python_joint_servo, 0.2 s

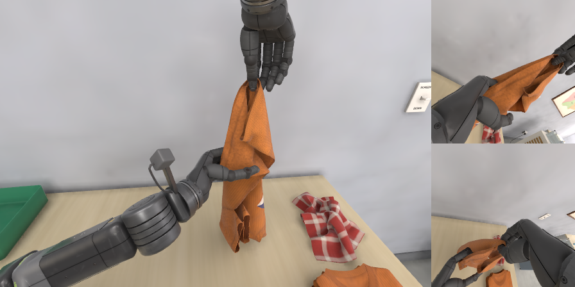R joints 151 16 -117 75 107 -93 76, 501 -122 497, 0 0 -100, 86 -51 0, 0, tips 16 46 122, 19 60 126, 4 53 125, -13 50 122, -27 52 110. L joints 64 24 -64 118 8 -45 146, 478 -114 340, 14 -99 -1, -99 -14 0, 45, tips 15 -17 124, 21 -77 126, 4 -78 125, -12 -77 122, -27 -79 109. Torso joints 275. Base. Head -6 26. Camera 112 -9 592, 87 -9 -49, -10 -99 1
right.servo_j([2.636, 0.284, -2.039, 1.300, 1.868, -1.625, 1.323])
right.gripper.move(0.000)
right.move_thumb(0.016, 0.046, 0.122)
right.move_index(0.019, 0.060, 0.126)
right.move_middle(0.004, 0.053, 0.125)
right.move_ring(-0.013, 0.050, 0.122)
right.move_little(-0.027, 0.052, 0.110)
left.servo_j([1.125, 0.421, -1.113, 2.065, 0.136, -0.788, 2.543])
left.gripper.move(0.045)
left.move_thumb(0.015, -0.017, 0.124)
left.move_index(0.021, -0.077, 0.126)
left.move_middle(0.004, -0.078, 0.125)
left.move_ring(-0.012, -0.077, 0.122)
left.move_little(-0.027, -0.079, 0.109)
torso.move(0.275)
base.move(0.000, 0.000, 0.000)
head.move(-0.101, 0.451)

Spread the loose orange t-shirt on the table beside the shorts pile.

right.gripper.move(0.001)
right.move_thumb(0.019, 0.067, 0.111)
right.move_index(0.020, 0.040, 0.118)
right.move_middle(0.004, 0.047, 0.121)
left.gripper.move(0.042)
left.move_thumb(0.015, -0.020, 0.124)
left.move_index(0.021, -0.073, 0.126)
left.move_middle(0.004, -0.074, 0.125)
left.move_ring(-0.012, -0.074, 0.122)
left.move_little(-0.027, -0.076, 0.109)
